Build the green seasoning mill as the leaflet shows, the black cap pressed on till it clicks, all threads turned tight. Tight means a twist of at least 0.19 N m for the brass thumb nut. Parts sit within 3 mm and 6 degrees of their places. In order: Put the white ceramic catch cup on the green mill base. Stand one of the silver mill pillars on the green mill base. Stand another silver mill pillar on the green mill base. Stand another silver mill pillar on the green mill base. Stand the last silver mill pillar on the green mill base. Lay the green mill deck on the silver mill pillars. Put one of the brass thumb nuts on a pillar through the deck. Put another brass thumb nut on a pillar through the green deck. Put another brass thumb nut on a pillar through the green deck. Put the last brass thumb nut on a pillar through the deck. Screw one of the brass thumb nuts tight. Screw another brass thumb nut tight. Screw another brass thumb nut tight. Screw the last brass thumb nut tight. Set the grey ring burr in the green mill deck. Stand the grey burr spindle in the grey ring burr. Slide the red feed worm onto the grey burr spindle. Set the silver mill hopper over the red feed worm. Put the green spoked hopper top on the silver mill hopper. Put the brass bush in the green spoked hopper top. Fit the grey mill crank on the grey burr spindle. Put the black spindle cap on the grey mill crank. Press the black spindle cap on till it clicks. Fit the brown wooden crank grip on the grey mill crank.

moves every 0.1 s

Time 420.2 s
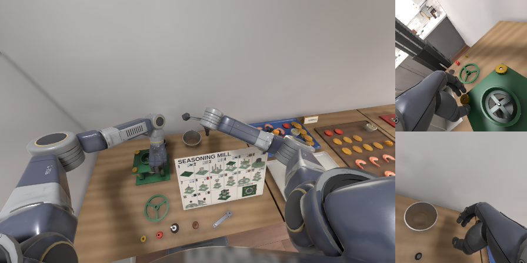C552 R514628358500600500519500598032t515523624i524570625m506570626r490540566l479539560e582593307 L452649317499600500486500599027t516475625i524433625m506433625r490457556l478458551e405573291

L499500499500452500500t499501500r500502504l500501503
L499499499501451500500r500501507l501502505e471512468
L500499499501451500500r500501505
L501500498500451500500r500501505l501501504e473510461
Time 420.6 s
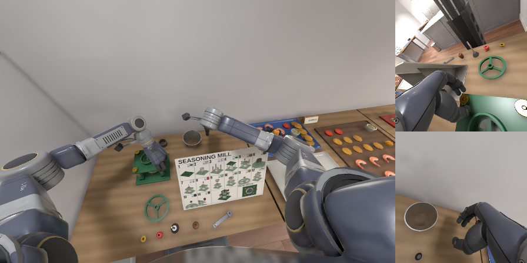C552 R514628358500600500519500598032t515523624i524570625m506570626r490540566l479539560e583593307 L452649317499600500423499564031t515476625i524431625m506431625r490459563l479460557e393578277

L500500498500451500500r500500502
L500499499501452500500r500500501e478507457
L500499499501452500500
L501499499500452500500e485500462
